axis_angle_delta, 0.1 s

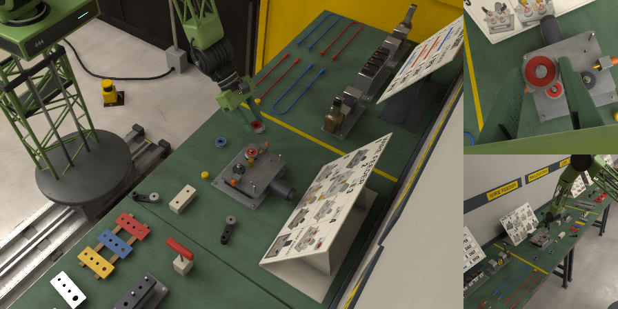R 976 17 212, 68 -10 -73, -18 -98 -3, 39. Base. Camera 1310 -700 1040, -32 55 -77, 86 51 1

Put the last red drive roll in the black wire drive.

position: -1.0 -3.9 -3.2; rotation: -0.05 1.00 0.06 4.0; gripper: 0.0
base: 0.0 0.0 0.0
